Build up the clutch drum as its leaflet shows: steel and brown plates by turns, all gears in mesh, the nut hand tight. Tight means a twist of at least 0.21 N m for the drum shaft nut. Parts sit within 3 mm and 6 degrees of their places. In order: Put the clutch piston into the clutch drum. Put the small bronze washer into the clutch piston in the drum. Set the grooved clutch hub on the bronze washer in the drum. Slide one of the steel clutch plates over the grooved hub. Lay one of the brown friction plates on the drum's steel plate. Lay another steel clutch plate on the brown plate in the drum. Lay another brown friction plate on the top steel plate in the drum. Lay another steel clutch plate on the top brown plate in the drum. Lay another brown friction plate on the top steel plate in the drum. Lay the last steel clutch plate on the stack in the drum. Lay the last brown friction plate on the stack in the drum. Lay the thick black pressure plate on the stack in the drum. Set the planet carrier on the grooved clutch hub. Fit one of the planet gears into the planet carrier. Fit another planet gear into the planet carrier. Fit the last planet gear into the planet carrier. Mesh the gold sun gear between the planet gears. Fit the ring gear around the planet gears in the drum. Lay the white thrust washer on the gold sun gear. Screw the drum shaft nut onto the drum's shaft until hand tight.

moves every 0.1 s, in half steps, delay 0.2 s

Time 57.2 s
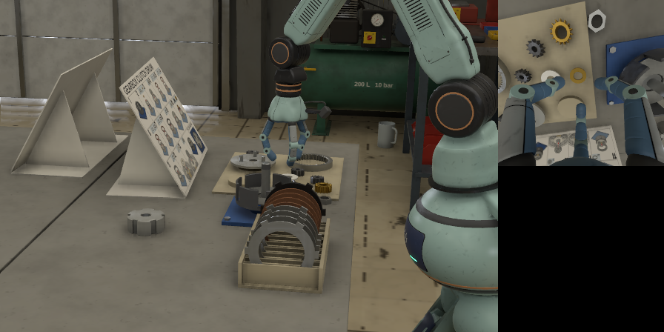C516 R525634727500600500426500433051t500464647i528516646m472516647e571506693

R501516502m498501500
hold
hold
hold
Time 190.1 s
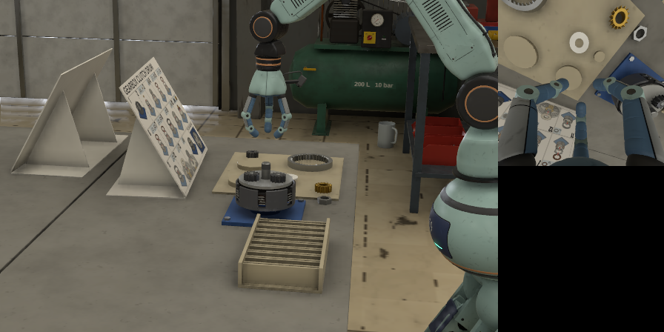C516 R513620741500600499489499401044t500470647i526515646m475515646e579511710

R487512627
R487514627503498501500
R487516627
R489528618503498501500
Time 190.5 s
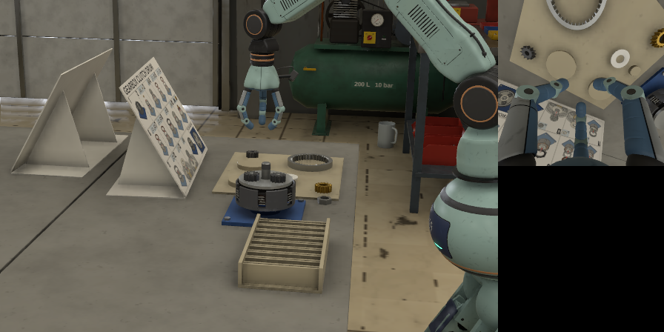C516 R510622768500600499491499400044t500470647i526515646m475515646e573521724

R490550604501498502500
R492564577501498502500
R494570548
R496562524
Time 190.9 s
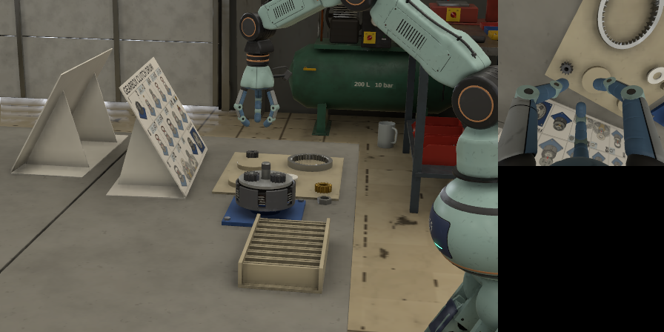C516 R507628794500600499493499400044t500470647i526515646m475515646e568536740

R496546509
R498528504
hold
R500502500
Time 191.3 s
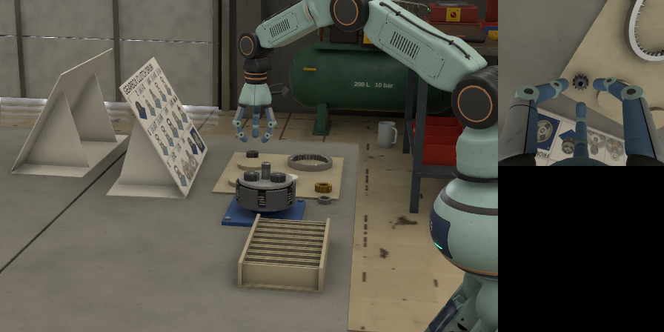C516 R506641801500600499494499400044t500470647i526515646m475515646e565547746

hold
hold
hold
R498510497
R495522496
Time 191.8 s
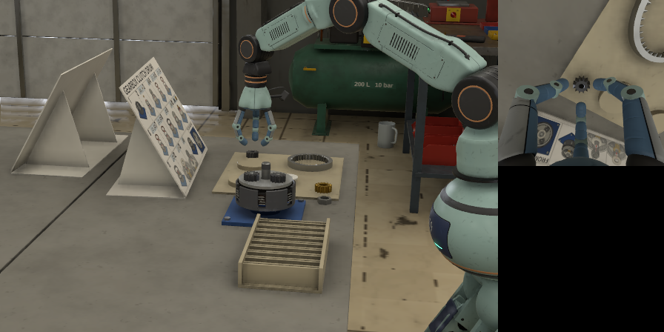C516 R506642801499600500494500400044t500470647i526515646m475515646e565547746

R495530496501502497500
R495534496
R496528498
R497520499
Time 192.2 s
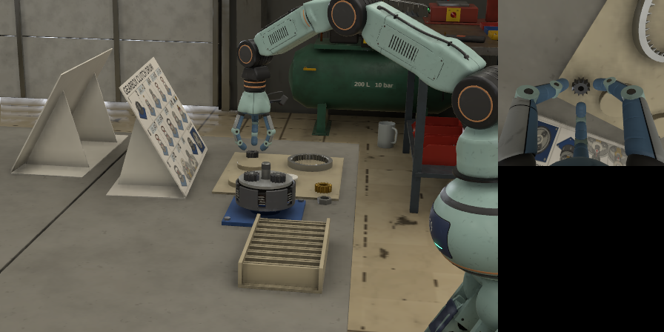C516 R505646800500600500493500400044t500470647i526515646m475515646e563550746

hold
R500502500
hold
hold
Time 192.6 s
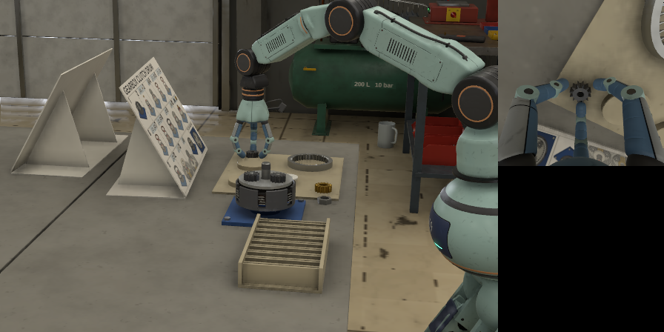C516 R505651800501600500493500400044t500470647i526515646m475515646e562552746

Rt500506500i495497500m505497500
Rt500512500i490494500m510494500
Rt500512500i490494500m510494500
Rt500502499i498499499m502499499
Rt500503497i496498497m504497497
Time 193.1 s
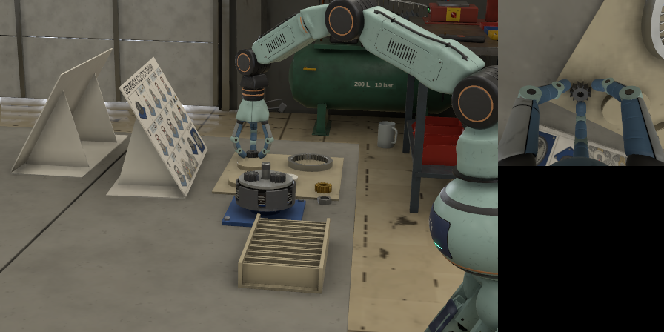C516 R505651800501600500493500400034t500475647i522513647m478513647e562552746

Rm505497497
R500496500t500506499i494496498m507496498
R500480500t500505499
R501458497m506496498
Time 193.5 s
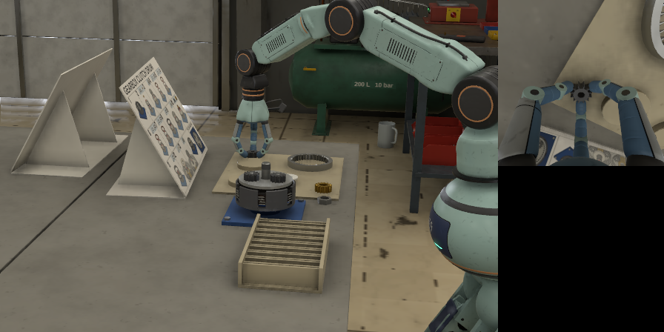C516 R505651800501600500493500400029t500478646i519511646m481511646e562552746

R500428488t500505498m506496497
R501408471t500506498i493496498
R505418434500502500500
R507440400
